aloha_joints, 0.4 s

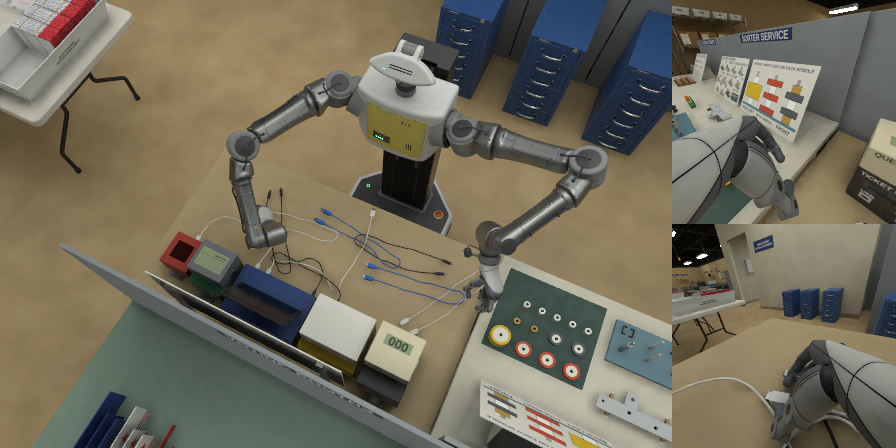R joints 81 49 -114 78 -93 99 39, 544 -412 9, 22 -60 -77, -94 -35 0, 14, tips 16 30 122, 18 72 124, 7 47 80, -11 44 71. L joints 80 107 -84 122 -124 56 -59, 550 464 224, 46 -27 -85, -50 -87 1, 15, tips 16 -29 122, 18 -73 124, 7 -47 80, -11 -44 71. Torso joints 685. Base. Camera 1134 374 1838, -36 -24 -90, -45 89 -5
[1.389, 1.872, -1.462, 2.133, -2.163, 0.981, -1.030, 0.15, 0.016, -0.029, 0.122, 0.018, -0.073, 0.124, 0.007, -0.047, 0.080, -0.011, -0.044, 0.071, 1.420, 0.849, -1.982, 1.362, -1.630, 1.727, 0.676, 0.13, 0.016, 0.030, 0.122, 0.018, 0.072, 0.124, 0.007, 0.047, 0.080, -0.011, 0.044, 0.071, 0.685, 0.000, 0.000, 0.000]

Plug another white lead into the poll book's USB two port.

[1.389, 1.871, -1.462, 2.134, -2.163, 0.982, -1.029, 0.14, 0.016, -0.028, 0.122, 0.017, -0.073, 0.124, 0.007, -0.047, 0.080, -0.011, -0.044, 0.071, 1.413, 0.846, -1.983, 1.355, -1.635, 1.719, 0.674, 0.14, 0.016, 0.030, 0.122, 0.018, 0.072, 0.123, 0.007, 0.047, 0.080, -0.011, 0.044, 0.071, 0.685, 0.000, 0.000, 0.000]
